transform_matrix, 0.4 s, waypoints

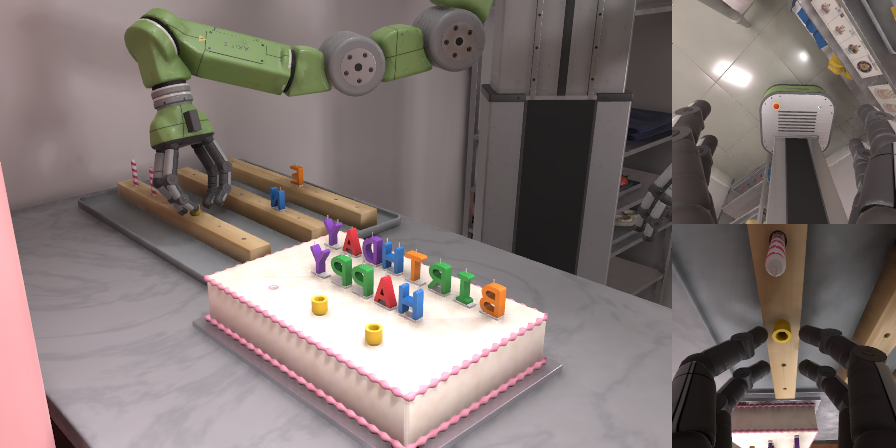R 300 -636 60, 25 24 -94, -69 72 0, 27, tips 18 -22 147, 18 21 147, -18 22 147, -18 -22 147. L 378 87 50, 0 0 -100, 0 -100 0, 126, tips 18 74 147, 18 -74 147, -18 -74 147, -18 74 147. Base. Camera 1308 -376 414, -93 -5 -36, -4 100 -1
right matrix: -0.680 -0.690 0.246 0.300 -0.649 0.724 0.236 -0.636 -0.341 0.000 -0.940 0.060; gripper: 0.027; thumb: 0.018 -0.022 0.147; index: 0.018 0.021 0.147; middle: -0.018 0.022 0.147; ring: -0.018 -0.022 0.147
left matrix: 1.000 0.000 -0.001 0.378 0.000 -1.000 0.001 0.087 -0.001 -0.001 -1.000 0.050; gripper: 0.126; thumb: 0.018 0.074 0.147; index: 0.018 -0.074 0.147; middle: -0.018 -0.074 0.147; ring: -0.018 0.074 0.147
base: 0.000 0.000 0.000

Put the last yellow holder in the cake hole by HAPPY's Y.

right matrix: -0.681 -0.690 0.246 0.300 -0.648 0.724 0.235 -0.637 -0.340 0.000 -0.940 0.059; gripper: 0.000; thumb: 0.018 -0.013 0.147; index: 0.018 0.013 0.147
left matrix: 1.000 -0.001 0.000 0.378 -0.001 -1.000 0.001 0.087 0.000 -0.001 -1.000 0.050
